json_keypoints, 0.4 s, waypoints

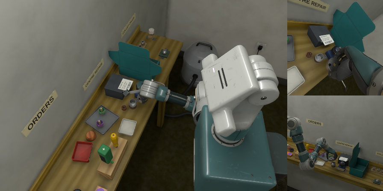R 327 -448 133, 0 -1 -100, 31 -95 1, 49, tips 15 14 125, 21 78 125, 4 78 126, -12 71 122, -28 73 109. Base. Camera 221 311 1185, 8 -59 -81, -99 -12 0
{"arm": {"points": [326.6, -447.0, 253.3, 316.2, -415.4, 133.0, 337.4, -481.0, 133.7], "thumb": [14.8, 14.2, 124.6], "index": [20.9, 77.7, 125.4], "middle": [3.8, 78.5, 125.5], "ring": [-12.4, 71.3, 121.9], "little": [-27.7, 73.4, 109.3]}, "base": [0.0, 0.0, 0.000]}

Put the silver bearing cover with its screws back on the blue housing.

{"arm": {"points": [342.9, -496.1, 273.4, 327.6, -474.3, 153.3, 358.3, -518.8, 153.4], "thumb": [16.9, 39.8, 119.5], "index": [20.9, 63.8, 123.4], "middle": [4.8, 70.0, 123.5], "ring": [-12.4, 71.7, 121.9], "little": [-27.7, 73.8, 109.3]}, "base": [0.1, 0.3, 0.000]}
